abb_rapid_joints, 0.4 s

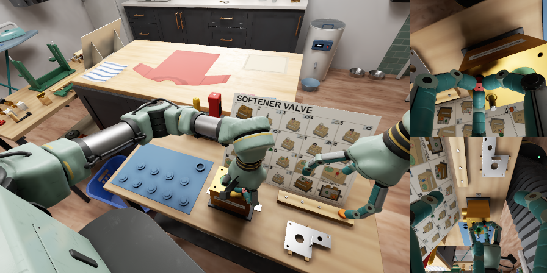R joints 101 41 -95 92 -99 100 32, 515 -177 243, -8 27 -96, -97 20 14, 110, tips 0 -63 147, 55 31 147, -55 31 147. L joints 71 13 -76 104 -153 130 157, 436 -2 119, 0 0 -100, -46 89 0, 10, tips 0 14 132, 11 -6 132, -11 -6 132. Torso joints 447. Base. Camera 178 -125 651, 49 49 -72, 64 -76 -8
T_ROB_R: MoveAbsJ [100.7,41.2,-95.1,92.2,-99.2,99.6,32.1], vmax, fine, tool0;
T_ROB_R: g_MoveTo 109.8;
T_ROB_R: Set_thumb [0.0,-62.7,146.7];
T_ROB_R: Set_index [54.6,31.4,146.6];
T_ROB_R: Set_middle [-54.6,31.4,146.6];
T_ROB_L: MoveAbsJ [71.4,12.9,-75.7,104.0,-153.1,130.2,157.1], vmax, fine, tool0;
T_ROB_L: g_MoveTo 9.8;
T_ROB_L: Set_thumb [0.0,13.7,131.7];
T_ROB_L: Set_index [11.1,-5.9,132.2];
T_ROB_L: Set_middle [-10.9,-6.0,131.8];
Set_torso [446.9];
Set_base [0.0,0.0,0.0];

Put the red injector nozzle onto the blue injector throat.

T_ROB_R: g_MoveTo 109.7;
T_ROB_R: Set_index [54.8,31.3,146.5];
T_ROB_R: Set_middle [-54.8,31.3,146.5];
T_ROB_L: MoveAbsJ [71.0,13.0,-75.8,104.0,-153.3,129.8,157.0], vmax, fine, tool0;
T_ROB_L: g_MoveTo 0.0;
T_ROB_L: Set_thumb [0.0,9.6,129.5];
T_ROB_L: Set_index [5.1,-1.9,128.2];
T_ROB_L: Set_middle [-5.0,-3.0,127.8];
Set_base [-0.1,0.0,0.0];
